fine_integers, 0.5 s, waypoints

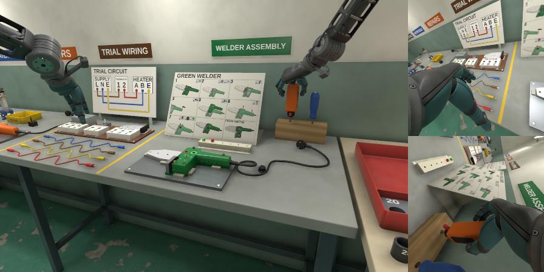R 341 -452 192, 49 -30 -82, 52 85 0, 56, tips 15 11 124, 24 82 125, 7 83 126, -10 40 66. L 223 300 195, 5 -14 -99, -97 -25 -1, 96, tips 15 12 123, 21 -106 124, 4 -106 125, -13 -107 122. Base. Camera -571 6 399, 93 -10 -36, -13 -99 -4
34138,-45180,19244,6854,24452,-2148,5638,1511,1113,12445,2373,8239,12526,656,8262,12554,-1005,4026,6578,22276,30021,19466,24093,-18730,1928,9600,1505,1197,12309,2111,-10565,12424,397,-10618,12530,-1256,-10691,12154,0,0,0

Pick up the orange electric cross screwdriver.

34155,-45174,19064,6857,24452,-2153,4557,1511,1713,12445,2373,7739,12526,656,7762,12554,-1005,4026,6587,22236,30028,19519,24094,-18730,1922,9600,1503,1195,12310,2112,-10562,12425,397,-10616,12531,-1257,-10691,12154,-18,-21,1
